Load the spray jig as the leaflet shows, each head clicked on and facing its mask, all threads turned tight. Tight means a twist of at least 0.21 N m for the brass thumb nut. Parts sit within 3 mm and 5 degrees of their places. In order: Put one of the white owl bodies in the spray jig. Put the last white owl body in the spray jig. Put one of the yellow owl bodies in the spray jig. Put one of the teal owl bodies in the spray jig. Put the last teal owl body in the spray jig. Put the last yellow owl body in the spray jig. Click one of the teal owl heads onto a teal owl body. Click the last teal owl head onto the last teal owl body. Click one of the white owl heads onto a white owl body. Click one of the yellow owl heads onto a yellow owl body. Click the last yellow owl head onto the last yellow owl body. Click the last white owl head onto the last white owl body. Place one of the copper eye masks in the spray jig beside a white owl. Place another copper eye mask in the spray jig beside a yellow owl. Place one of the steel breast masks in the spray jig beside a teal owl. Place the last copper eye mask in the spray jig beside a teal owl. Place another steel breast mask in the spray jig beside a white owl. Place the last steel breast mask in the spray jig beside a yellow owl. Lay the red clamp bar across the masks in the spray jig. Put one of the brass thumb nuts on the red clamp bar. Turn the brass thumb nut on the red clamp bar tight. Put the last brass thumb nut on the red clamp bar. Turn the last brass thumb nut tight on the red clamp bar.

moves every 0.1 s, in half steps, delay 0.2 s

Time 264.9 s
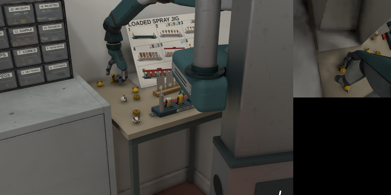C525 R456628591446580526572560465025t515531624i523571599m504572605e513528523

Rt501509497
Rt502509497
Rt502509497
Rt501509497
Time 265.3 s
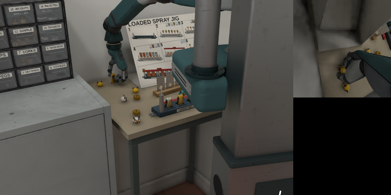C525 R456628591446580526572560465014t516543621i523571599m504572605e513528523

Rt501509496m500499500
Rt500509496
Rt499510495
hold
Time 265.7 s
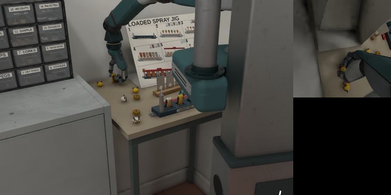C525 R456628591446580526572560465011t518546620i523571599m504574605e513528523

Rt498510495
R500498500
R500478500
R499454502
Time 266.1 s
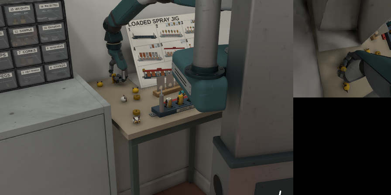C525 R456628591446580526572560465010t517547620i523571599m504575605e513528523

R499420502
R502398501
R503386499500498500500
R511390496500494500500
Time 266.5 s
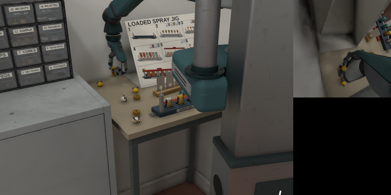C525 R456613591446580527572560465010t517548619i523571599m504575606e514517522

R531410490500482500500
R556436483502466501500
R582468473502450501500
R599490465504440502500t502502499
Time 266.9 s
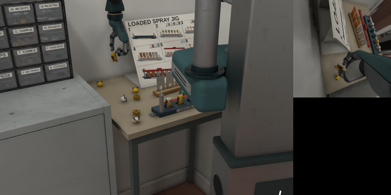C525 R462594589442579520575561475002t516555616i523571599m504573605e520499518

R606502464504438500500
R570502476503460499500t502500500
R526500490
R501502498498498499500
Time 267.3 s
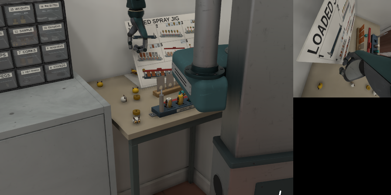C525 R481593582438578500578562507000t518557615i523571599m504572605e531484515

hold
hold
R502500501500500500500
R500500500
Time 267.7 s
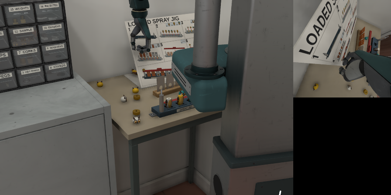C525 R481593581438579499578562507000t518556615i523571599m504572605e531484515

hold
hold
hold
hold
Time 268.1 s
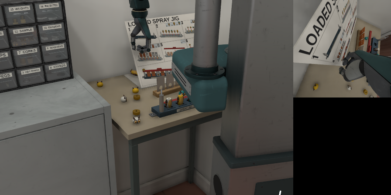C525 R481593581438579499578562507000t518556615i523571599m504572605e531484515

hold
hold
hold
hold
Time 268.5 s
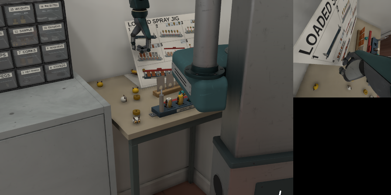C525 R481593581438579499578562507000t518556615i523571599m504572605e531484515

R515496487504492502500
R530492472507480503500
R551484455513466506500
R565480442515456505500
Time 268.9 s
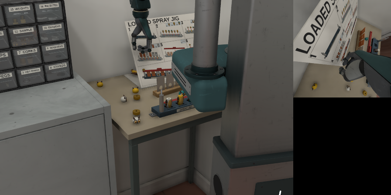C525 R484593579438578497577562514000t518556615i523571599m504572605e533481513

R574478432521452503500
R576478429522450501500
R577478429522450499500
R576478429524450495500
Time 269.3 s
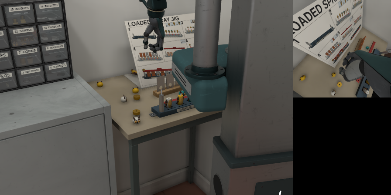C525 R498588565438578487565560547000t518556615i523571599m504572605e543467502

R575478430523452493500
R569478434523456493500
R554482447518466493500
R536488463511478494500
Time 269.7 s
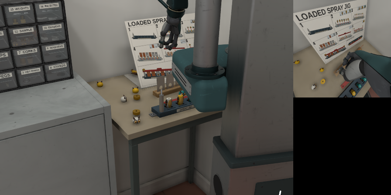C525 R514584550447583481546547575000t518556615i523571599m504572605e553458488

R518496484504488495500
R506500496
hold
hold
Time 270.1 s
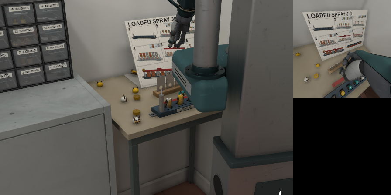C525 R519583546452585481539541583000t518556615i523571599m504572605e557455483

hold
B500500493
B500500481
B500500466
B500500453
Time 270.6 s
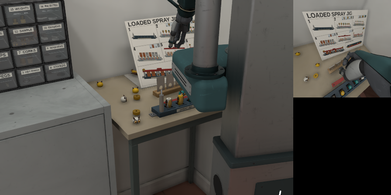C525 R520583546452585481540541582000t518556615i523571599m504572605e557455483

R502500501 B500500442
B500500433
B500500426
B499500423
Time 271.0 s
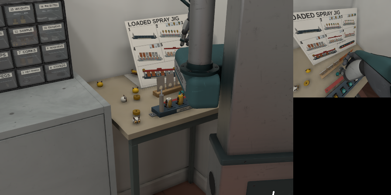C525 R535583552449585488551541575000t518556615i523571599m504572605e564455485

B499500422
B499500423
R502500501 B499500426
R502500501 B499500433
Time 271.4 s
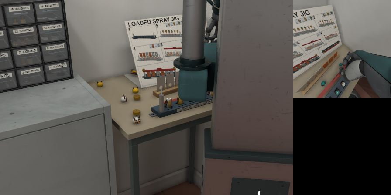C525 R557583557448585498565541564000t518556615i523571599m504572605e571455486

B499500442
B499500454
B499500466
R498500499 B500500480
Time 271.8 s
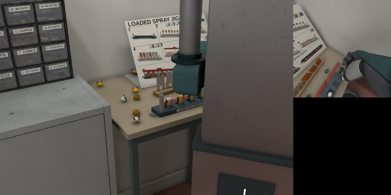C525 R581583558449585509577541549000t518556615i523571599m504572605e580455484

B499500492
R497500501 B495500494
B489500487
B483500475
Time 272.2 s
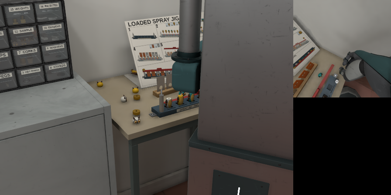C525 R587583557449585512579541545000t518556615i523571599m504572605e582455483

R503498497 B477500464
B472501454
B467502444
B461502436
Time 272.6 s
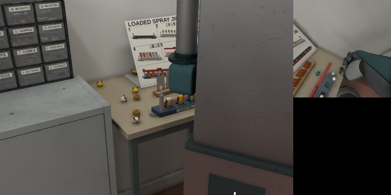C525 R589583550450585514581541541000t518556615i523571599m504572605e581455478

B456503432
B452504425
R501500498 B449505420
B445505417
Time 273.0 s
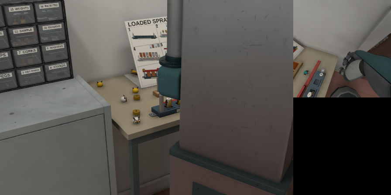C525 R600583529453585523588541526000t518556615i523571599m504572605e578455457

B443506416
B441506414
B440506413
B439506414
